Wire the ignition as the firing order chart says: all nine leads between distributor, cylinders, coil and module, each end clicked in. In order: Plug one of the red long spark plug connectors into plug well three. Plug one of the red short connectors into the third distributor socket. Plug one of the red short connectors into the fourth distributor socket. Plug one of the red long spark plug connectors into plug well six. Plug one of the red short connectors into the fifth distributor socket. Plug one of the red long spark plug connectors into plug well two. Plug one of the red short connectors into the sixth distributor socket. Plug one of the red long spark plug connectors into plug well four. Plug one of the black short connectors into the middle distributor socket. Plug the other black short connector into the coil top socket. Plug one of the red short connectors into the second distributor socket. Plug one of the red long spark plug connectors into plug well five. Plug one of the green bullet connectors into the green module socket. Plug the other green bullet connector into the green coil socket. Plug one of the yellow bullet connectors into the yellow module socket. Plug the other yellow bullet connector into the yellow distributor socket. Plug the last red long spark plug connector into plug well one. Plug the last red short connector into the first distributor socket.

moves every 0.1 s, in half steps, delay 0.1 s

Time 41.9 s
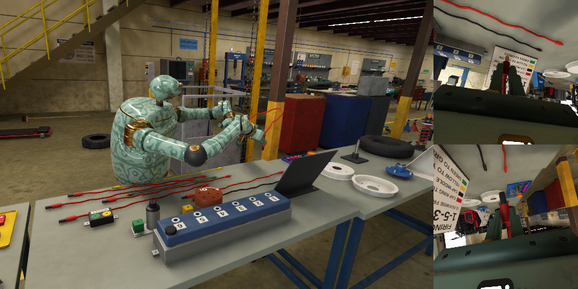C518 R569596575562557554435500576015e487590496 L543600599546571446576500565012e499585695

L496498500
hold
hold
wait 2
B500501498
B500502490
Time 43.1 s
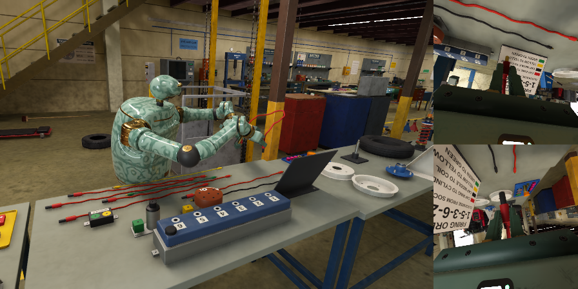C518 R568596563567557548442500581015e479590492 L543600589541571442581500558012e509585688

B502516436
B502518429
B502519425
B503519423
B503520421
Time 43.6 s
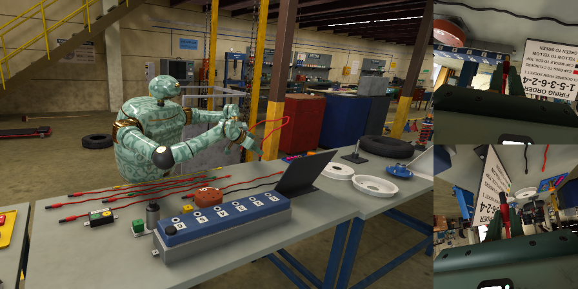C518 R558596531577557530464499593015e455590484 L541600563526571434593500537012e532585667

B503520421
B503519422
B503518425
L500498500498500500500 B502518429
B502517435
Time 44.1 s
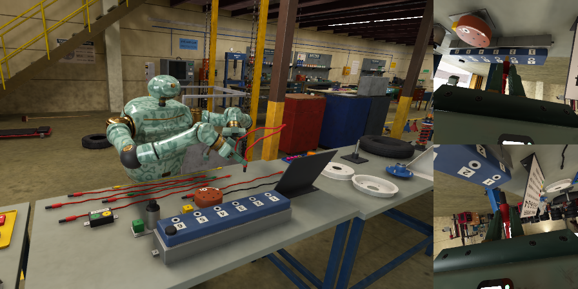C518 R537596497582557507492499600015e424590483 L530600532505571429600500508012e552584635

B502515442
B501512450
R498500500 B501510458
B501508468
B501505479
